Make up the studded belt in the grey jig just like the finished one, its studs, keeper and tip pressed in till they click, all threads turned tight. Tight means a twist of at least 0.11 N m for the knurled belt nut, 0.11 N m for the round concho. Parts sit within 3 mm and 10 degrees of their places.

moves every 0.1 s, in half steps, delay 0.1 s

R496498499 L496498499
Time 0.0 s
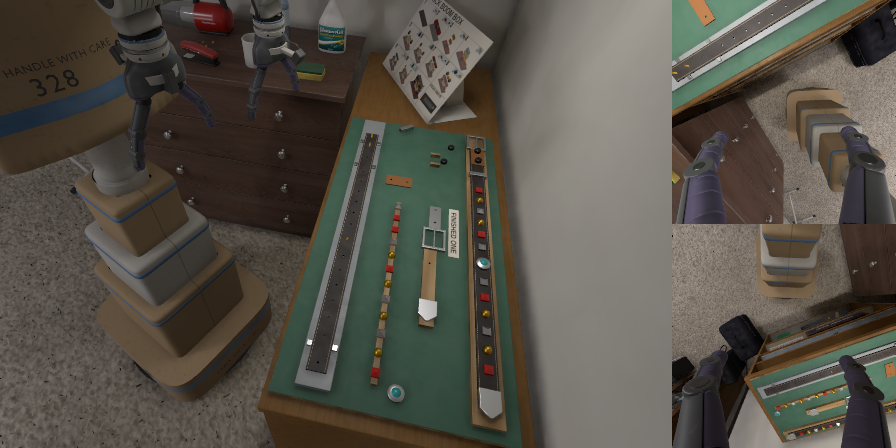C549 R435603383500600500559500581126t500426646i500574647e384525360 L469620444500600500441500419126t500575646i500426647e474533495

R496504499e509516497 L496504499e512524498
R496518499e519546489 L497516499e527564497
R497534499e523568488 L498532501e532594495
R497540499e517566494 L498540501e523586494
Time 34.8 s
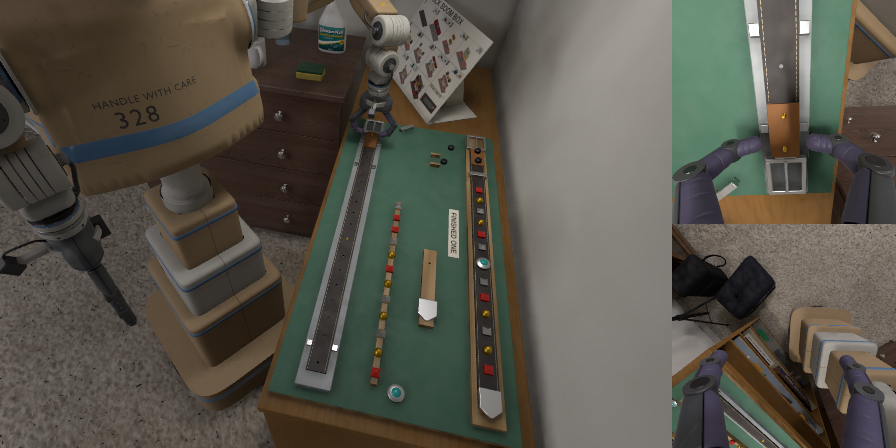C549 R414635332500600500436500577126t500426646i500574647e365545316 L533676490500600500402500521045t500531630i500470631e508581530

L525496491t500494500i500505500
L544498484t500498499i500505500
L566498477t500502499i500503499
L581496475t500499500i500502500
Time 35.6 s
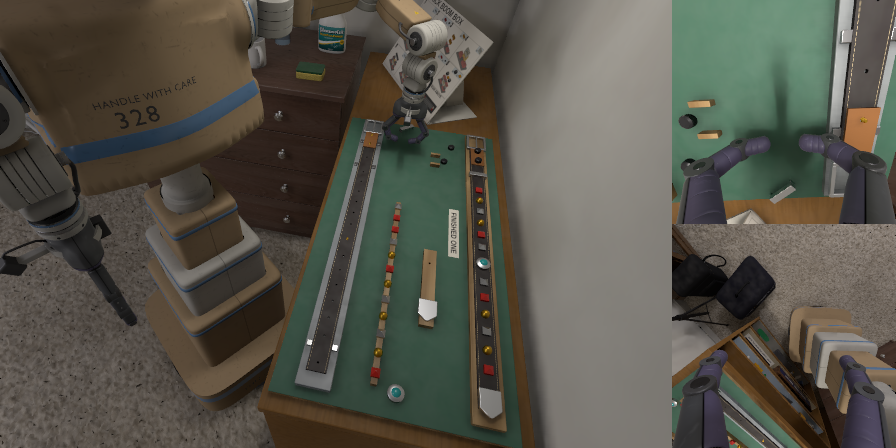C549 R414635332500600500436500576126t500426646i500574647e365545316 L558676482499600500402499521029t500524630i500478630e523584515

L591496471
L587496473i500499501
L572496478
L557496481
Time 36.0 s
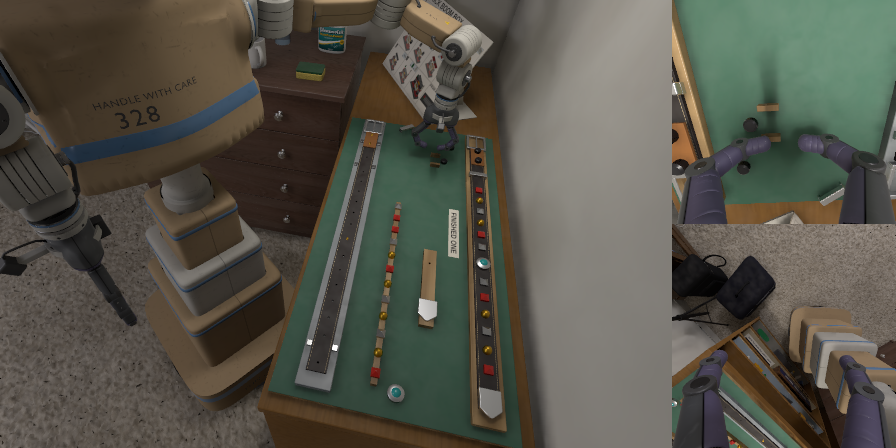C549 R414635332500600500436500576126t500426646i500574647e365545316 L578676476499600499402499521027t500523630i500479631e534586497

L534494490
L515494498
L504496500
hold
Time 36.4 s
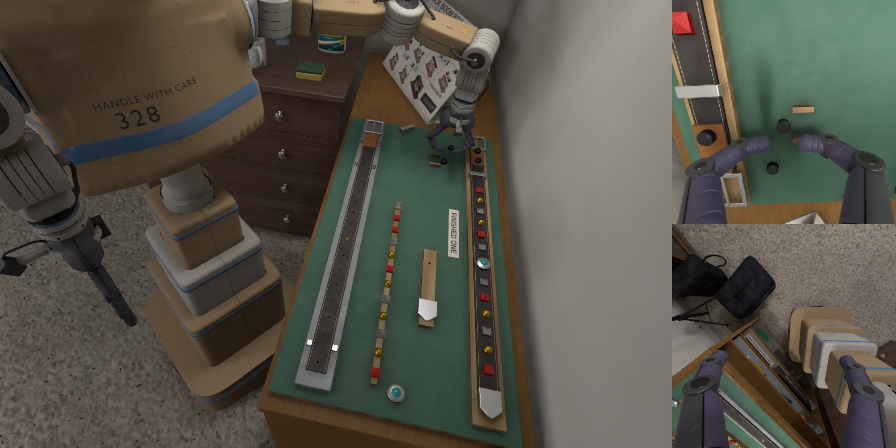C549 R414635332500600500436500576126t500426646i500574647e365545316 L587676473500600499402500521027t500523630i500479631e538588483

hold
hold
hold
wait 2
L492496503
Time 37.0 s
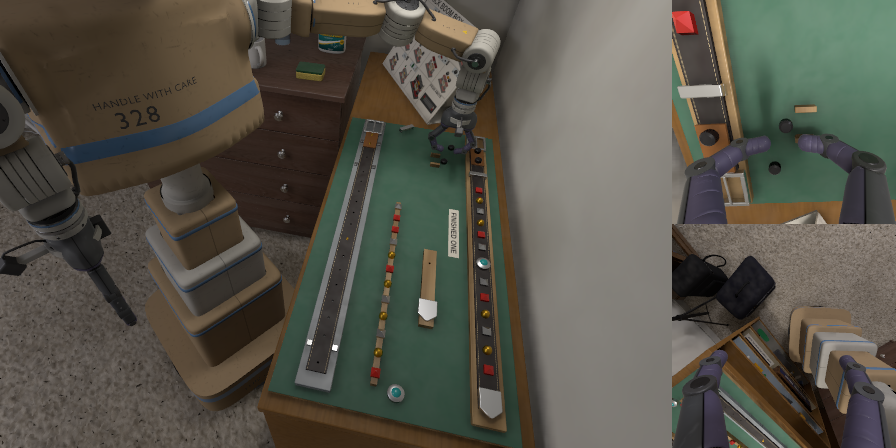C549 R414635332500600500436500577126t500426646i500574647e365545316 L588676473500600500402500521027t500523630i500479631e538588483

hold
hold
hold
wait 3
L496508500
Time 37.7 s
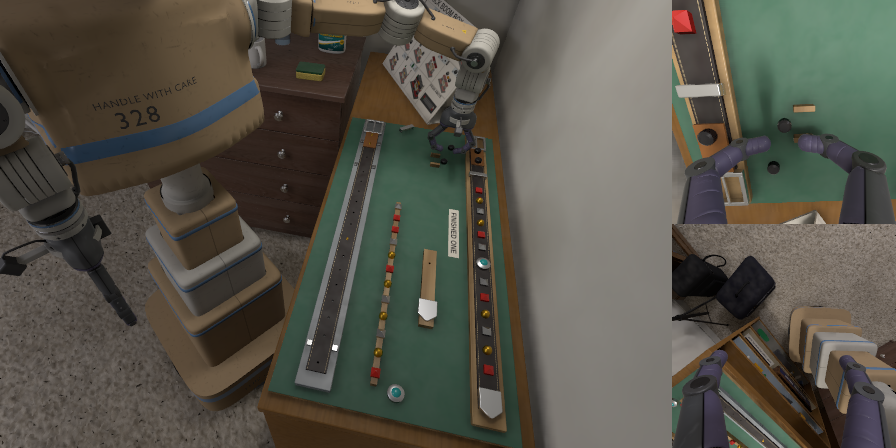C549 R414635332500600500436500577126t500426646i500574647e365545316 L587676473500600500402500521027t500523630i500479631e538588484

L496522500
L496526500500498500500
L496526498e501512483
L496520500e500510486
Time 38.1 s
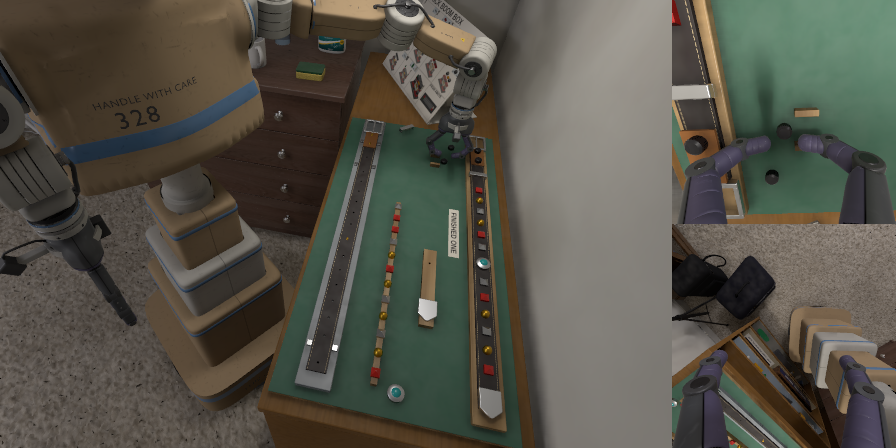C549 R414635332500600500436500577126t500426646i500574647e365545316 L587681473500600500402500520027t500523630i500479631e538591482

L496514500e500514486
L496516500e500514486
L497514499
L496506500
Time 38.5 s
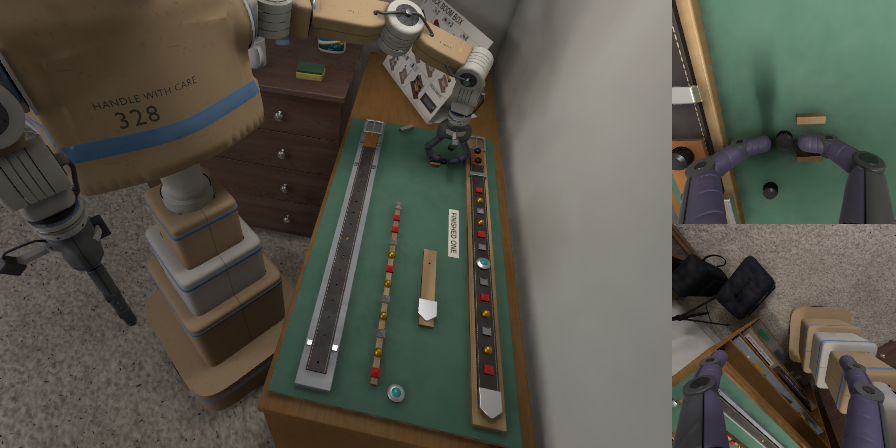C549 R414635332500600500436500577126t500426646i500574647e365545316 L587686473500600500402500520027t500523630i500479631e538593480

L496500500
hold
Li500499501
Lt500495501i500504501
L496498500
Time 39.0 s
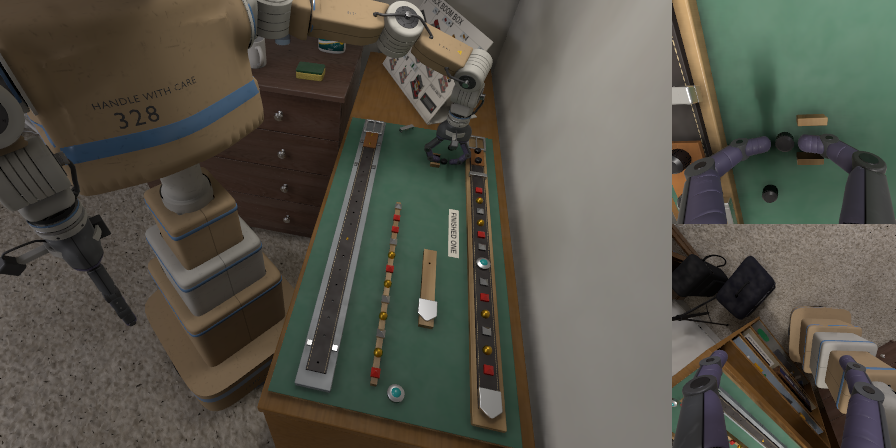C549 R414635332500600500436500577126t500426646i500574647e365545316 L587686473500600500402500520027t500523629i500479630e538594479

L496496500
Lt500497500i500505500
Lt500497500i500505500
Li500505500
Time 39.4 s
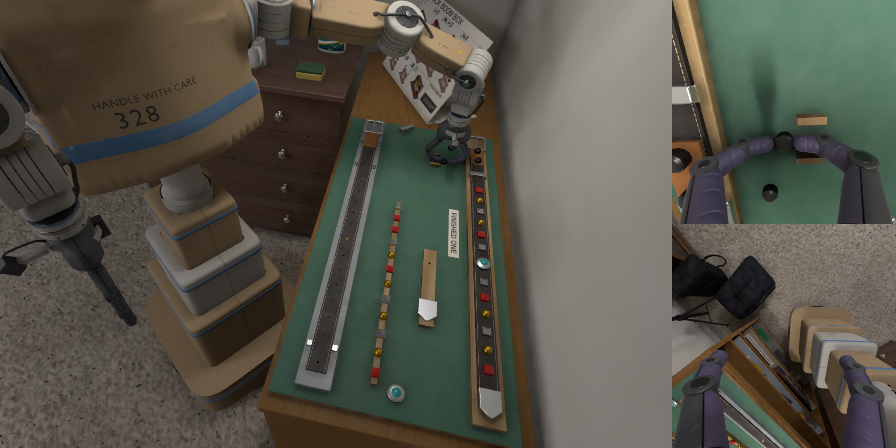C549 R414635332500600500436500577126t500426646i500574647e365545316 L587686473500600500402500520019t500518630i500482631e538594479

Lt500497500i500505500
Lt500500499i500502499
Lt500498498i500505497
hold
Lt500497499i500505498
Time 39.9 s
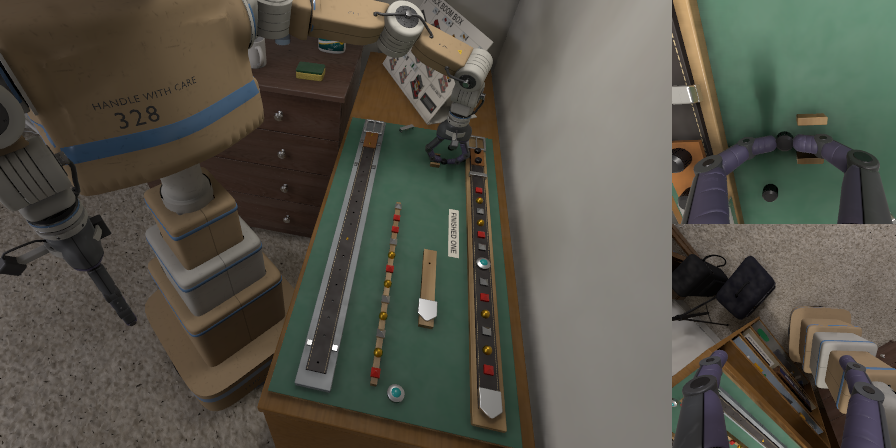C549 R414635332500600500436500577126t500426646i500574647e365545316 L587686473500600500402500520015t500517630i500485630e538594479

L496494500
L496488500
L496482500i500505498
L496472500
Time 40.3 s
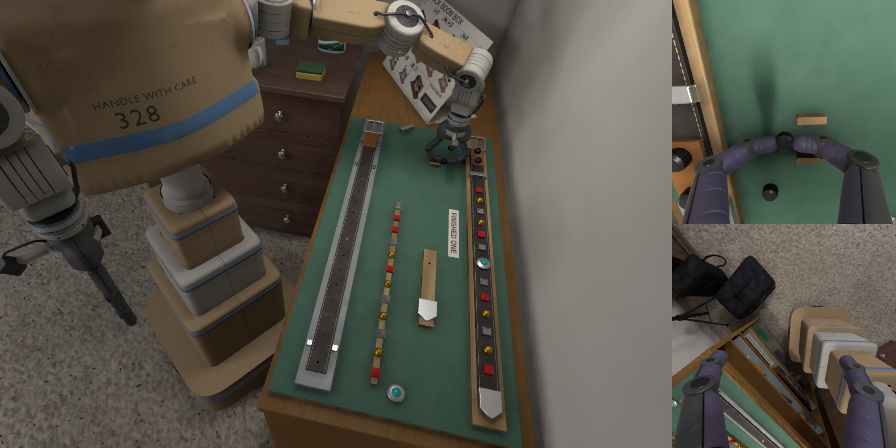C549 R414635332500600500436500576126t500426646i500574647e365545316 L587686473500600500402500520014t500517630i500486630e538593480

L494464499
L494460499
L496464500
L496476500
